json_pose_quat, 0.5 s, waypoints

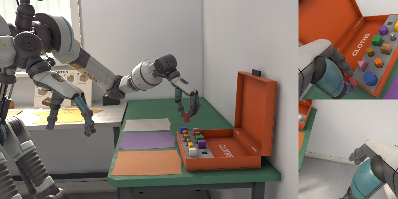R 538 -297 223, 0 0 -100, 100 1 0, 119, tips 21 -14 152, 30 130 154, 6 130 155. L 683 350 128, 1 -1 -100, -99 14 -1, 13, tips 21 -40 153, 30 -74 155, 5 -73 154. Camera 1138 -1027 461, -41 89 -18, 91 42 -4
{"right": {"position": [0.538, -0.297, 0.223], "rotation": [0.001, -0.704, -0.710, 0.002], "gripper": 0.119, "thumb": [0.021, -0.014, 0.152], "index": [0.030, 0.130, 0.154], "middle": [0.006, 0.130, 0.155]}, "left": {"position": [0.683, 0.350, 0.128], "rotation": [0.001, 0.656, -0.755, 0.005], "gripper": 0.013, "thumb": [0.021, -0.040, 0.153], "index": [0.030, -0.074, 0.155], "middle": [0.005, -0.073, 0.154]}}

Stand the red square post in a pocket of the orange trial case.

{"right": {"rotation": [0.001, -0.704, -0.710, 0.001]}, "left": {"position": [0.783, 0.181, 0.131], "rotation": [-0.007, 0.785, -0.619, 0.013], "gripper": 0.000, "thumb": [0.022, -0.051, 0.150], "index": [0.030, -0.067, 0.153], "middle": [0.006, -0.069, 0.153]}}
